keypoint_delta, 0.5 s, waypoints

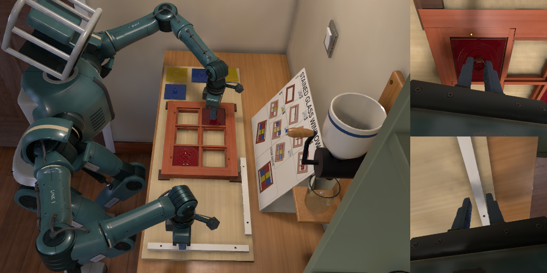R -23 1053 544, 0 100 0, -1 0 -100, 28. L 75 1069 1078, 0 100 0, -23 0 -97, 20. Base. Camera 1118, 3 74 67, 100 -4 0

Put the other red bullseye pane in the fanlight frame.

R500500501 L501500499497501490502501511 B500500500
